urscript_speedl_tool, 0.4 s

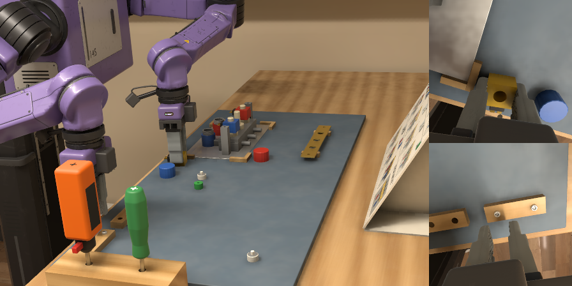R -239 491 1068, 0 100 0, -32 0 -95, 22. L -115 523 1409, 0 100 0, -16 0 -99, 31. Base. Camera 558, -2 34 94, 100 7 0

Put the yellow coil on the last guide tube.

speedl(in_tool([0.000, 0.000, 0.000, 0.00, 0.00, 0.00]), a=5) # right
rq_move(196) # right
speedl(in_tool([0.006, -0.005, -0.075, 0.00, 0.00, 0.00]), a=5) # left
rq_move(255) # left
set_base([0.000, 0.000, 0.000])
